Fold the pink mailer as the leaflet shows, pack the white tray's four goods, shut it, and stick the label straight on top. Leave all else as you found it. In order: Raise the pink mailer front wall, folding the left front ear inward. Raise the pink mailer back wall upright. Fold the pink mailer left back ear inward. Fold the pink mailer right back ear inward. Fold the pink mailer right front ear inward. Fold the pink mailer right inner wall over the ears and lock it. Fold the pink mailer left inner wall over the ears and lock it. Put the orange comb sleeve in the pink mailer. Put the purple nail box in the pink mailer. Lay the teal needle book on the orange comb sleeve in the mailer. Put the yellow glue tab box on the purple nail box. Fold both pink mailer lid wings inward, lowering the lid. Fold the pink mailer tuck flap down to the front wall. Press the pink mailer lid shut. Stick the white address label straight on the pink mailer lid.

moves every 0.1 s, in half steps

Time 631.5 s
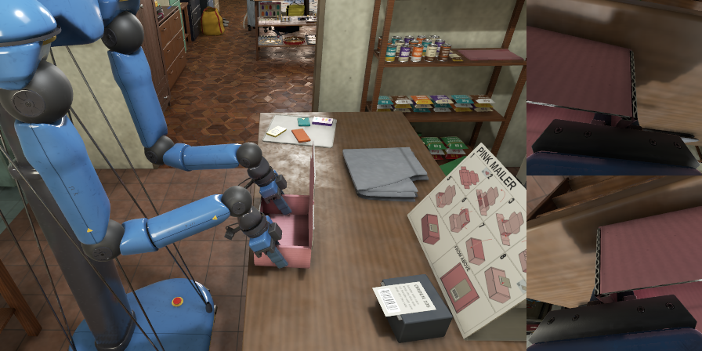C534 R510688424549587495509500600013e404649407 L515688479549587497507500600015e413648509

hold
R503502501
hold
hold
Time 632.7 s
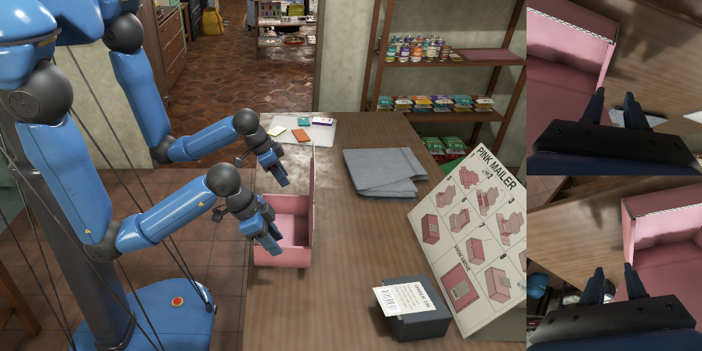C534 R505662411550586503504494600036e405649406 L513664489547588504488502599036e417647508

R490486382514488498500 L508508613492438512534
R489488380514486498500 L496514621492432510500
R488488382514486498500 L487516620493430510500
R486488383514488498500 L481520621495430509500
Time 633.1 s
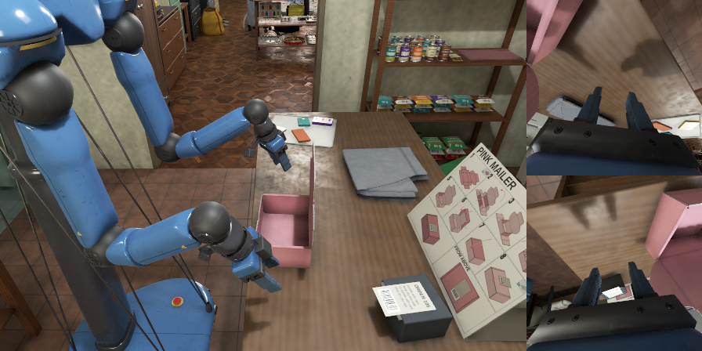C534 R503659384551584519493482598050e407648402 L512667515534592519441505580052e420647511

R488488398513490499500 L478520620496430506500
R493492422509494500500 L478518620496428506500
R495496452504496500500 L478518620496428506500
R497498479 L478518620498430505500
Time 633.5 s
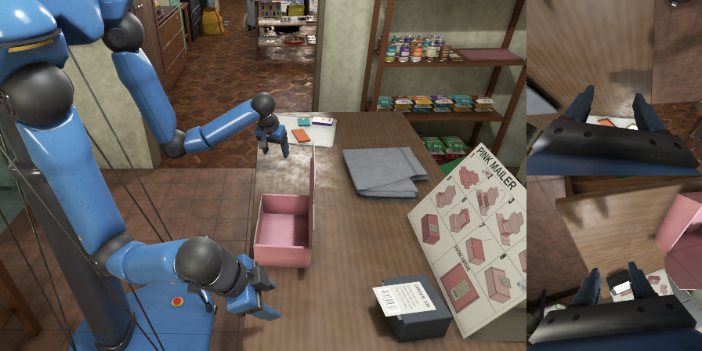C534 R501658369550582527488476596050e414647395 L507672542516594529407504538070e424646515

L477518618500430504500
L477516618502430504500
L477516614502430504500
L479516609502432504500
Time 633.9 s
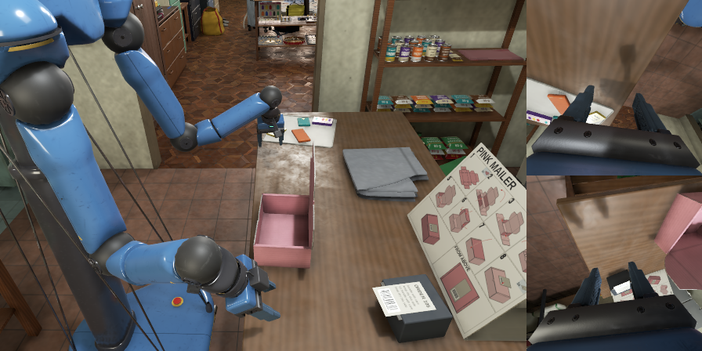C534 R501658369550582526488476596050e414647395 L502675567496595532401501485070e431644522

L482512594503442503500
L487510572503456503500
L491506544503474501500
L495502518503490501500
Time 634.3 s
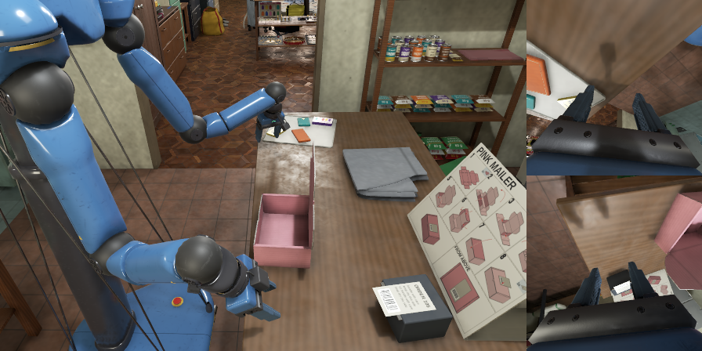C534 R501658369550582526489476596050e414647395 L499677581485594531410500457070e437640529

hold
L502498499
hold
B500503498
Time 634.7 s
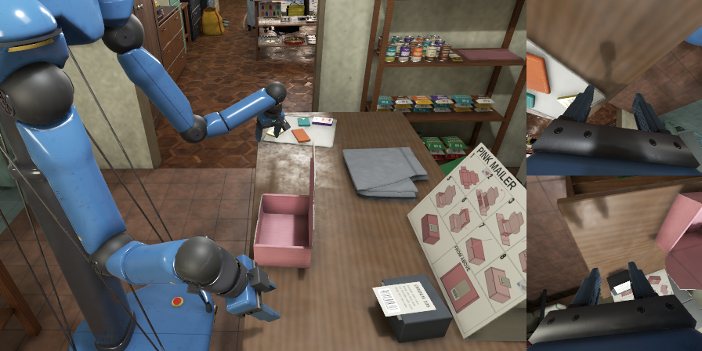C534 R501658369550582526489476596050e414647395 L499677581485594531410500457070e437640530

B502513493
R501498502 B504526486
B506538480
B508548475
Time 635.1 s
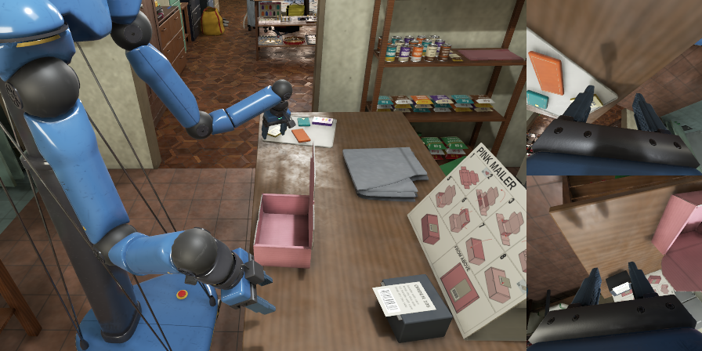C534 R499658375551582524493476597050e413647403 L507677587487594533408500462070e442640537

B510555471
B510557469
L500500500 B510556469
B509552470
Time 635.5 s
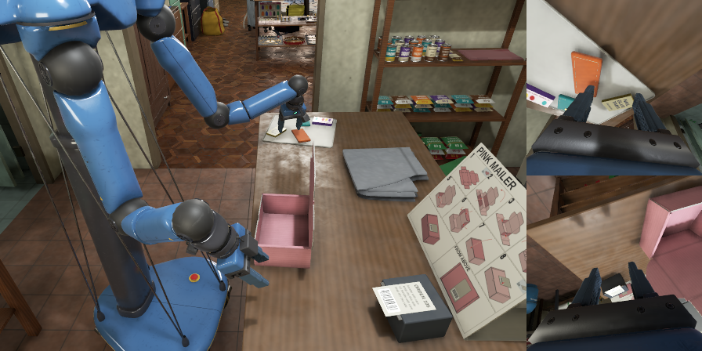C534 R496658391553582519502476597050e414647425 L525678600490594533404500471070e454640556

B508545474
B506536480
B504525487
B502512493
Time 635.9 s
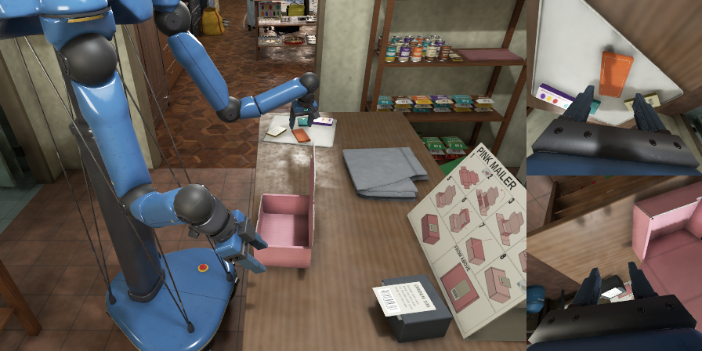C534 R496657399554583515508477597050e415647440 L535678607491594533403499476070e464640568

hold
hold
hold
hold
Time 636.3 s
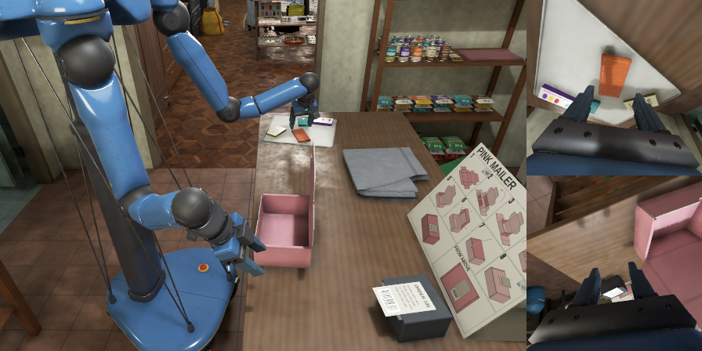C534 R495658397554582516508476597050e415647440 L535677605492594534403500476070e464640568

hold
hold
hold
hold
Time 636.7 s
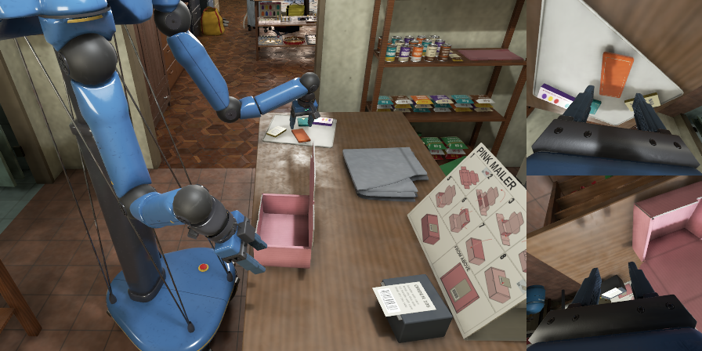C534 R495658398554583516508476597050e415647440 L535678606491594534403500476070e464640568

hold
L503524501
L503550503500502500500
L503554503
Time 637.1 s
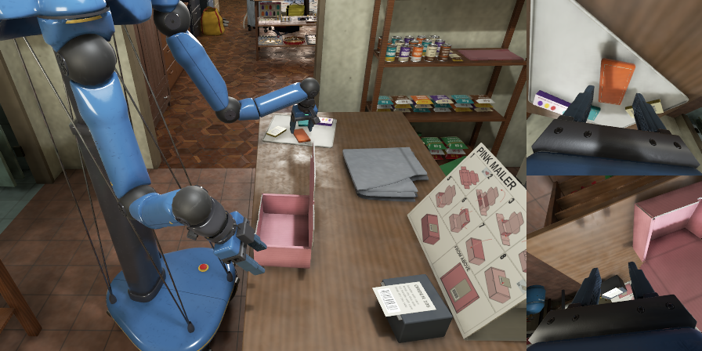C534 R495658398554582516508476597050e415647440 L536683606492594534403500477070e464640568

L503542503499502498497
L503522501499502498496
L500506500
hold
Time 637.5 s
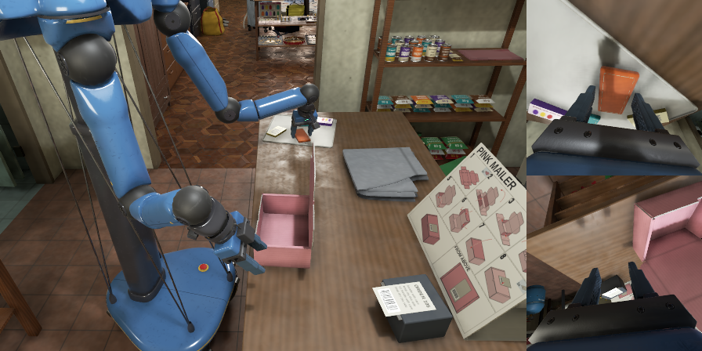C534 R495658398554582516508476597050e415647440 L536689606493594534402500478066e463641568

L500500500500500500497
hold
L500500500500500500497
hold
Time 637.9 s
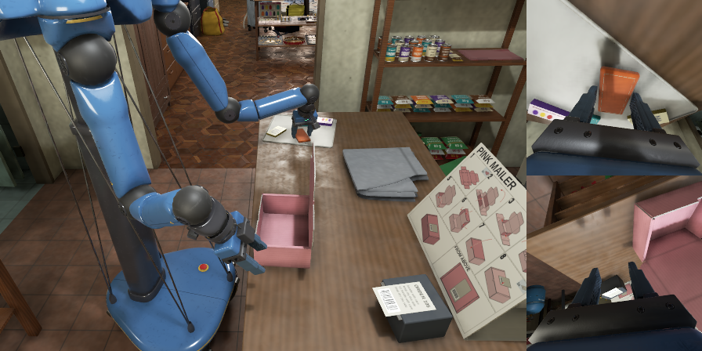C534 R495658398554582516508476597050e415647440 L536689606492594534402500478060e463641568

L497498499500500500497
hold
L500500500500500500497
hold
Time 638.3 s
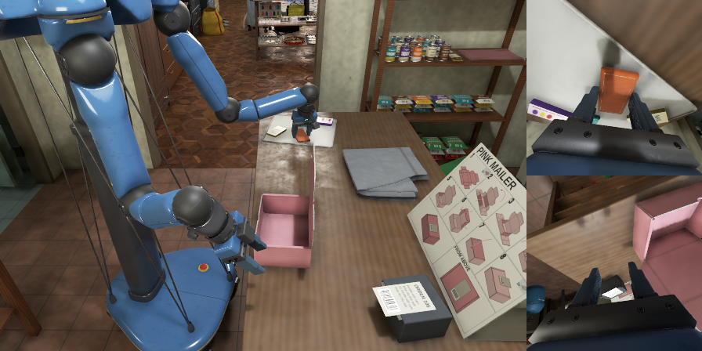C534 R495658398554582516508476597050e415647440 L536689606492594534402500478055e463641568

L501500502500500500497
hold
L500494500
L500462500500500500497
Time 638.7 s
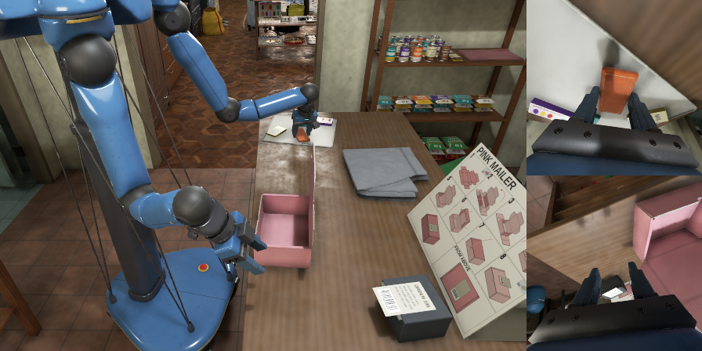C534 R495658398554582516508476597050e415647440 L536688606492594534402500478052e463641568

L498428496500502500500
L493420475499508498500
L487430447499518498497
L479456415501530497500
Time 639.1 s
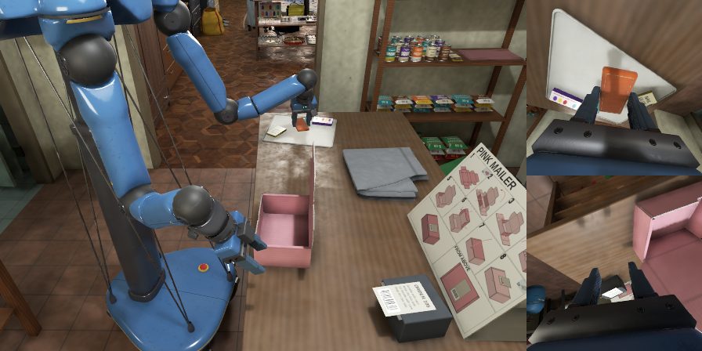C534 R495658398554582516508476597050e415647440 L534671598498594534401502488050e462641566

L471480390502540495500
L468490378501544493500
L467492376501544493500
L466494377500544496500
